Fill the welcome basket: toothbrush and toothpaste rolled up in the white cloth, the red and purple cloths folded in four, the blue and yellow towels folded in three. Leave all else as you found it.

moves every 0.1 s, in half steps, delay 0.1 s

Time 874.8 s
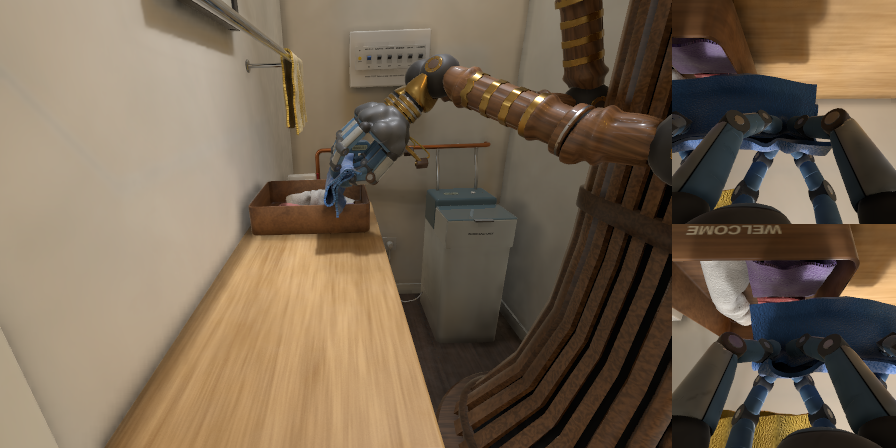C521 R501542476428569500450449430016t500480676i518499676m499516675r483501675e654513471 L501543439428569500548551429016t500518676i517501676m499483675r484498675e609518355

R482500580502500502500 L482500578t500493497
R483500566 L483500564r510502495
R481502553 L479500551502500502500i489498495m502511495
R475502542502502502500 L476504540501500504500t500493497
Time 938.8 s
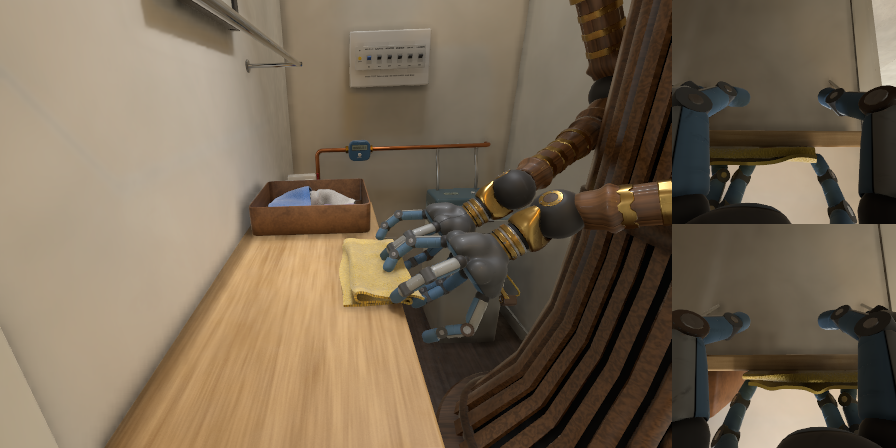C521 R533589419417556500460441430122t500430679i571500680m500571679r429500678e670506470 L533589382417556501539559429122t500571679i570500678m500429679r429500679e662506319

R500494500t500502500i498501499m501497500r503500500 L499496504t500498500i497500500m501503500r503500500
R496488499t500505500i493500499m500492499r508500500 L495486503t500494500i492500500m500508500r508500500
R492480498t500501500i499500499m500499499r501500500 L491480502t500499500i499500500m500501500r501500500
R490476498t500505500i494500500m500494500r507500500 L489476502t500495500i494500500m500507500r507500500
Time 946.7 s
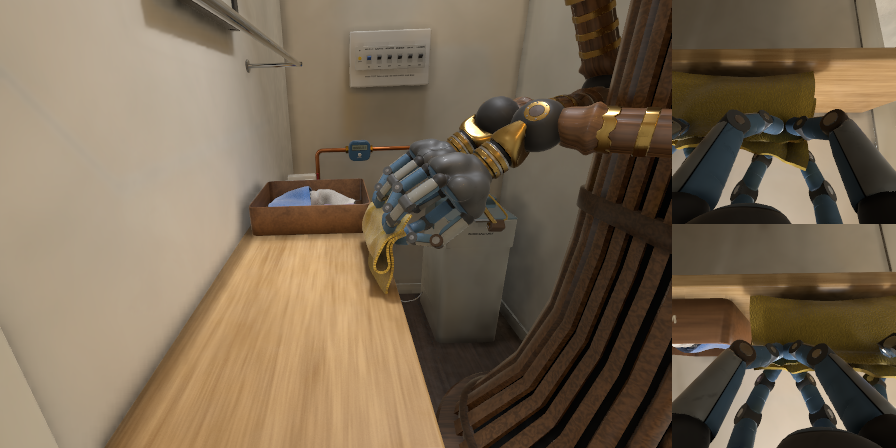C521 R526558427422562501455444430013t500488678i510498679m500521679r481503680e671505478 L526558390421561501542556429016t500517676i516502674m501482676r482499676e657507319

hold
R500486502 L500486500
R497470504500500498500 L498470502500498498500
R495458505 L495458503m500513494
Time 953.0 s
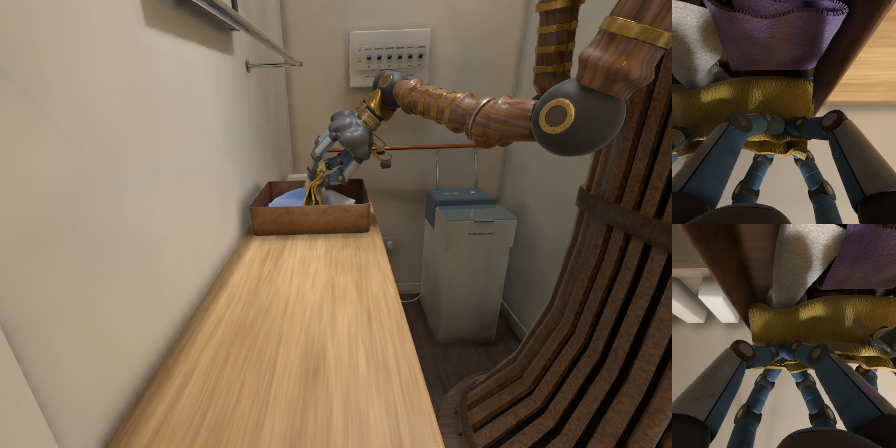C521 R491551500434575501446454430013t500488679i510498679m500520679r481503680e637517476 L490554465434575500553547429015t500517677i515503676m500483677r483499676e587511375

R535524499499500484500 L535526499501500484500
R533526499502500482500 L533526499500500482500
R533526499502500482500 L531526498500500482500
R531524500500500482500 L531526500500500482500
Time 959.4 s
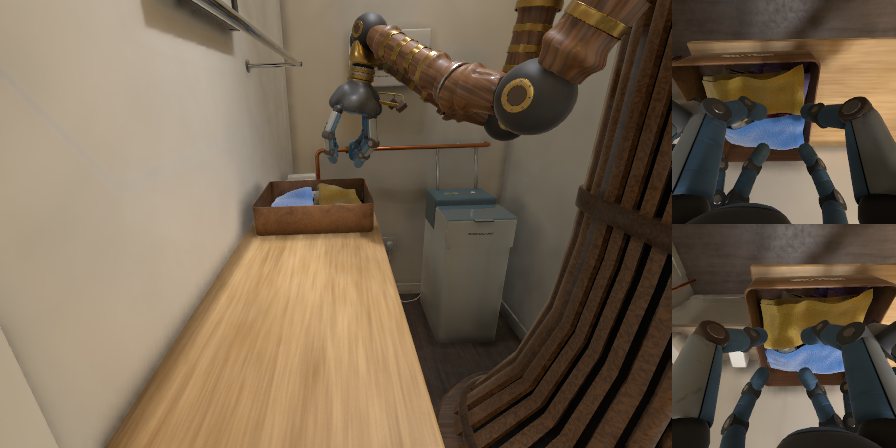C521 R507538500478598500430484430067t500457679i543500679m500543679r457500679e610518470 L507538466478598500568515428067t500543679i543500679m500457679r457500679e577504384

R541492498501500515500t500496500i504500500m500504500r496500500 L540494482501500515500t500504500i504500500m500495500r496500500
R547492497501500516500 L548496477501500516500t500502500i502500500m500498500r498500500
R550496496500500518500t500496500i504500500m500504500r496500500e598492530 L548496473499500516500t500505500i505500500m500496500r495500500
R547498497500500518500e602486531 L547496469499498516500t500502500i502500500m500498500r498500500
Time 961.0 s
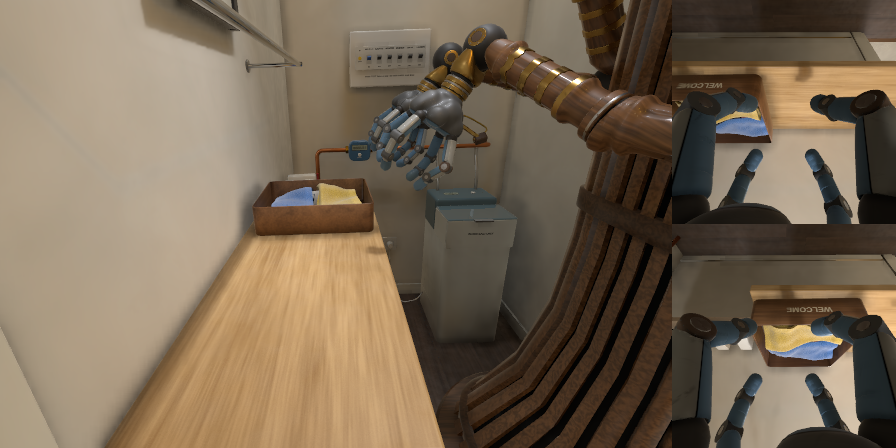C521 R538542497442582500441459430102t500439679i561500679m500561679r439500679e678500479 L537541432443582500557540429101t500561679i560500679m500440679r440500679e621519346

R517508495501500504500t500496500i504500500m500505500r496500500 L517508467t500505500i506500500m500494500r495500500
R511506496 L513508474499500504500m500496500
R507504497500500502500 L505504485
R502500498 Li501500500
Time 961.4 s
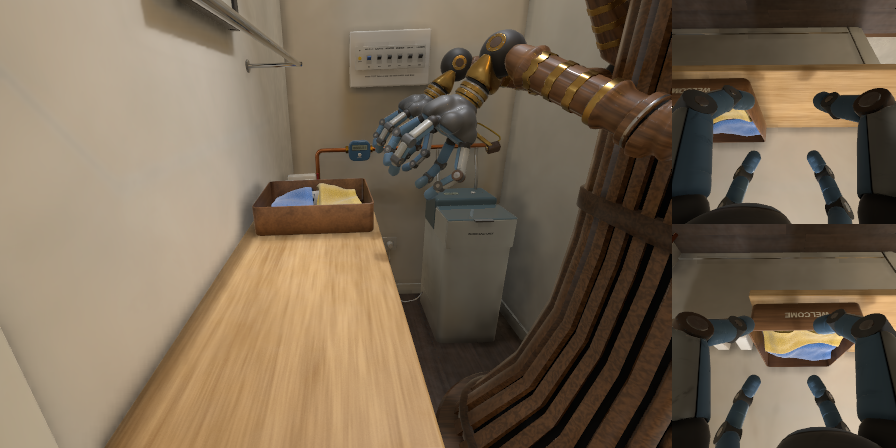C521 R540543497441581501442458430109t500436679i564500679m500564679r436500679e683497478 L539542428441581500556542429108t500564679i564500679m500436679r436500679e627518341

Ri501500500
hold
L502500498
hold
L503502496
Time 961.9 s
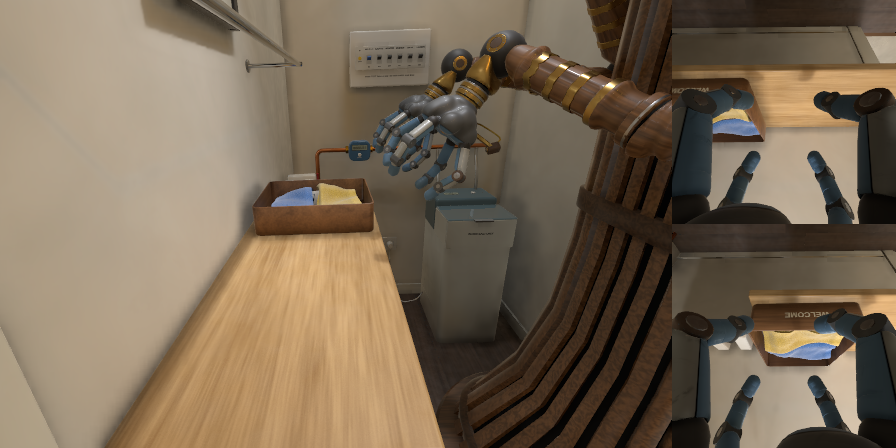C521 R540543497441581500442458430109t500436679i564500679m500565679r436500679e683497478 L539542428441581500556541429109t500564679i565500679m500436679r436500679e627518341

R500500498
L500502498
hold
hold
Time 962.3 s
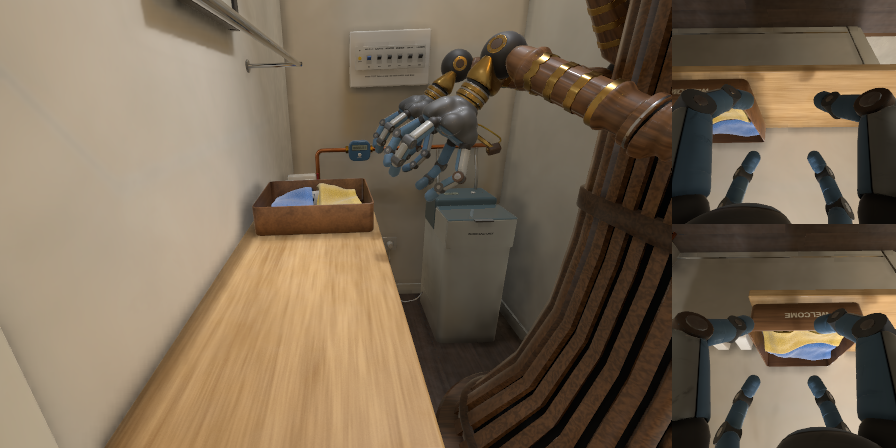C521 R540543497441581500442458430109t500436679i564500679m500565679r436500679e683497478 L539543428441581500556541429109t500564679i565500679m500436679r436500679e627518341

R500498498
hold
hold
hold
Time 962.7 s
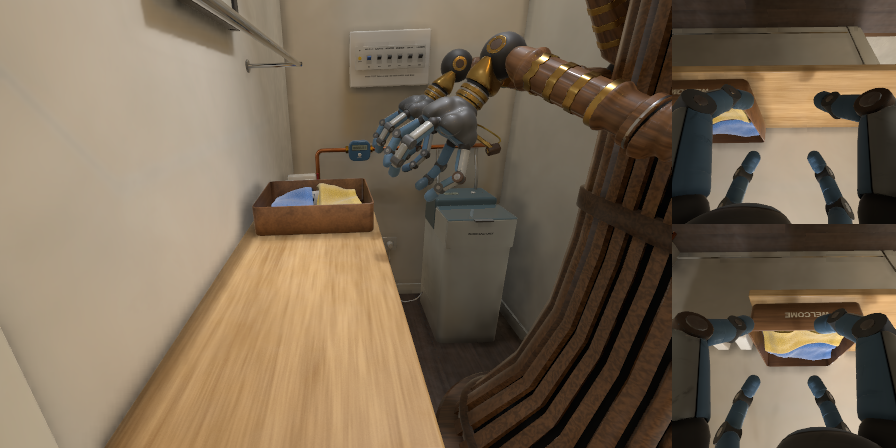C521 R540543497441581500442458430109t500436679i564500679m500565679r436500679e683497478 L539543428441581500556541429109t500564679i565500679m500436679r436500679e627518341

hold
hold
hold
hold
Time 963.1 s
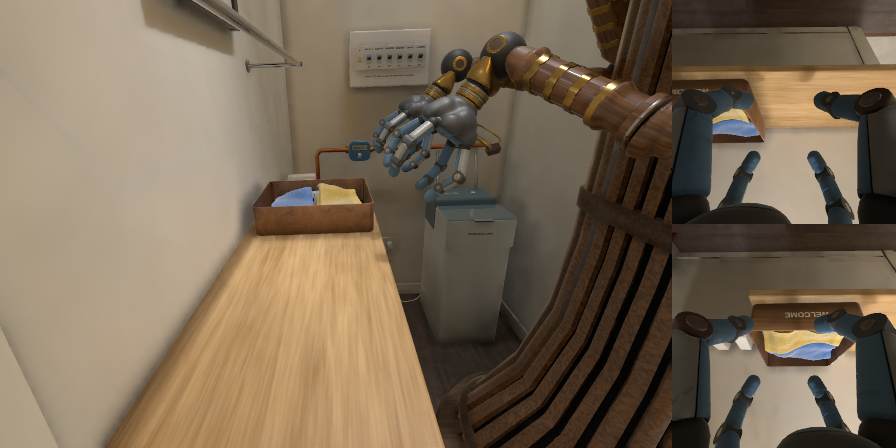C521 R540543497441581500442458430109t500436679i564500679m500565679r436500679e683497478 L539543428441581500556541429109t500564679i565500679m500436679r436500679e627518341

done
